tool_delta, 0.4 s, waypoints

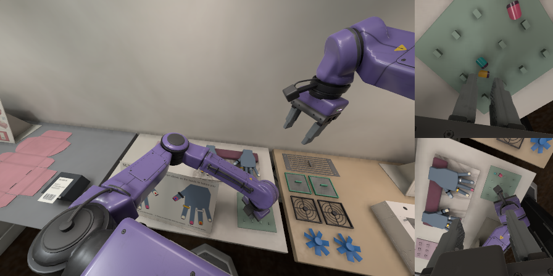R 266 282 293, 0 100 -1, 37 0 -93, 60. L 186 667 179, 0 100 -1, 51 -1 -86, 21. Base. Camera 705, 0 73 69, 100 0 0

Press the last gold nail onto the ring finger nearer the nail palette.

R500500500 L502499521501500497500 B500500500
